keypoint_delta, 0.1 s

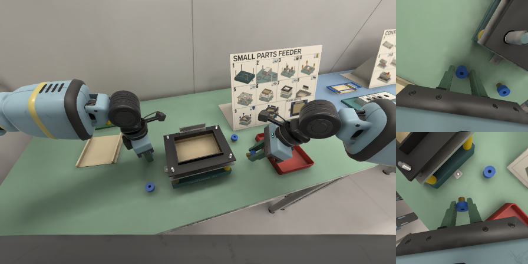R 189 406 257, -41 90 12, 28 0 96, 25. L -180 426 269, 0 100 1, 49 1 -87, 36. Base. Head 0 49. Camera 1337, 0 75 66, 100 0 0

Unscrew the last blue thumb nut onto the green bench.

R481493496541513536539513482 L500500500 B500500500
